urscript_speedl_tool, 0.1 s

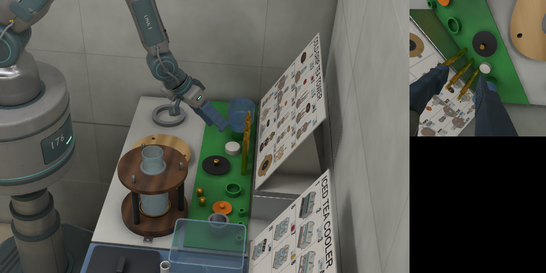R 40 1058 1392, 56 83 8, -52 28 81, 57. Base. Camera 1213, 1 63 78, 100 -2 0

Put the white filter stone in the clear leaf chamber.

speedl(in_tool([-0.054, 0.077, 0.164, -0.12, -0.31, 0.52]), a=5)
rq_move(93)
set_base([0.000, 0.000, 0.00])
